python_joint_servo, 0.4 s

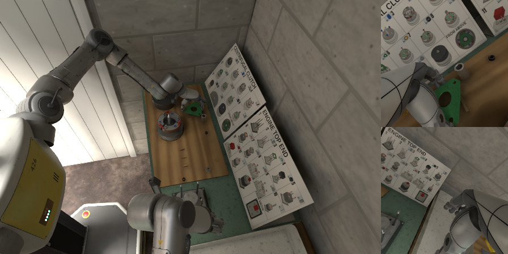R joints 78 53 -53 118 -119 96 -105, 554 -96 310, 0 0 -100, 100 0 0, 104, tips 9 -10 133, 25 112 135, 7 113 135, -11 113 131. L joints 37 85 -75 97 33 -25 72, 602 556 38, 1 0 -100, -99 -13 -1, 88, tips 10 1 134, 26 -103 136, 7 -104 135, -11 -46 62. Torso joints 734. Base. Camera 511 -262 1041, 6 57 -82, 100 -7 2
right.servo_j([1.365, 0.924, -0.931, 2.059, -2.069, 1.675, -1.830])
right.gripper.move(0.104)
right.move_thumb(0.009, -0.010, 0.133)
right.move_index(0.025, 0.112, 0.135)
right.move_middle(0.007, 0.113, 0.135)
right.move_ring(-0.011, 0.113, 0.131)
left.servo_j([0.647, 1.475, -1.311, 1.699, 0.576, -0.435, 1.263])
left.gripper.move(0.088)
left.move_thumb(0.010, 0.001, 0.134)
left.move_index(0.026, -0.103, 0.136)
left.move_middle(0.007, -0.104, 0.135)
left.move_ring(-0.011, -0.046, 0.062)
torso.move(0.734)
base.move(0.000, 0.000, 0.000)

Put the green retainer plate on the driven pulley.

left.servo_j([0.745, 1.673, -1.389, 1.938, 0.731, -0.342, 1.008])
left.gripper.move(0.073)
left.move_thumb(0.010, -0.006, 0.134)
left.move_index(0.025, -0.099, 0.136)
left.move_middle(0.007, -0.101, 0.136)
left.move_ring(-0.011, -0.045, 0.062)
